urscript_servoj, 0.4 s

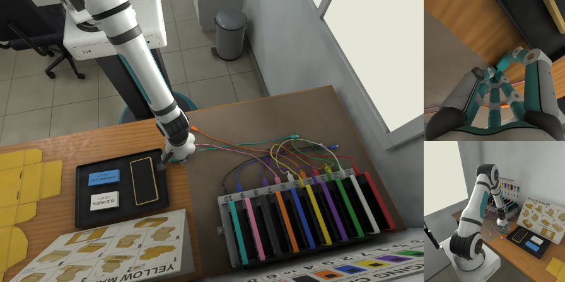R joints -24 44 109 -2 27 -147, 515 200 839, 1 -2 -100, -99 12 -1, 1, tips 0 -10 148, 45 -15 146, 6 4 150, -4 7 151, -8 -3 151. Torso joints 734. Base. Camera 798 265 1599, -38 6 -92, 19 98 -2
servoj([-0.4222, 0.7616, 1.8944, -0.0399, 0.4797, -2.5615])
rq_move(253)
set_thumb([0.000, -0.010, 0.148])
set_index([0.045, -0.015, 0.146])
set_middle([0.006, 0.004, 0.150])
set_ring([-0.004, 0.007, 0.151])
set_little([-0.008, -0.003, 0.151])
set_torso([0.734])
set_base([0.000, 0.000, 0.0000])

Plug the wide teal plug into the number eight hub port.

servoj([-0.4278, 0.7648, 1.8942, -0.0661, 0.4875, -2.5320])
rq_move(251)
set_thumb([0.000, 0.001, 0.142])
set_index([0.032, -0.011, 0.144])
set_middle([-0.006, -0.008, 0.141])
set_ring([0.006, -0.009, 0.141])
set_little([0.010, 0.003, 0.142])
set_base([0.000, 0.000, -0.0001])
